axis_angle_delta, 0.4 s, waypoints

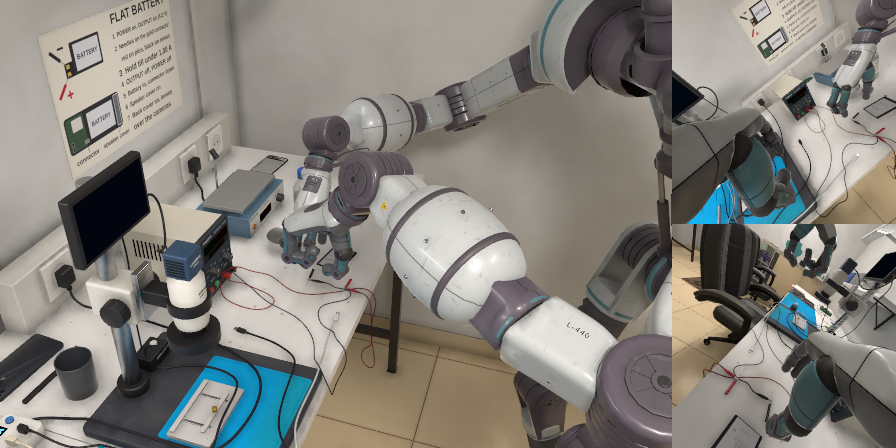R 585 -298 84, 6 7 -100, 57 81 9, 79, tips 22 8 153, 30 107 155, 6 107 154. L 646 -21 225, 0 -1 -100, -73 69 0, 12, tips 24 -36 134, 26 -81 135, 9 -55 92. Base. Camera 842 832 872, -22 -82 -53, -97 26 0

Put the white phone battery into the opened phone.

right position: -1.4 -1.2 -0.5; rotation: -0.04 0.02 1.00 17.9; gripper: 7.1; thumb: -0.1 0.5 0.0; index: 0.0 -0.2 0.0; middle: 0.0 -0.3 0.0
left position: 0.0 0.0 0.0; thumb: 0.0 0.0 0.0; index: 0.0 0.0 0.0; middle: 0.0 0.0 0.0
base: 0.0 0.0 0.0
